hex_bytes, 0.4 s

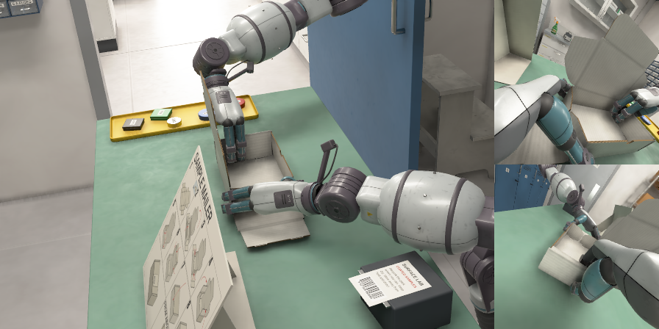R -101 787 1419, 2 99 -15, 17 -15 -97, 7, tips 22 45 152, 31 72 154, 6 73 154. L -38 782 1222, -21 48 85, 97 0 24, 119, tips 21 20 147, 29 -141 144, 6 -140 149. Base. Camera 1675, -5 50 86, 100 9 0

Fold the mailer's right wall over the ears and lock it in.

8067F38047428057EEFFF800800800800800800800800800800800800800800800000800800800800800800800800800800800800
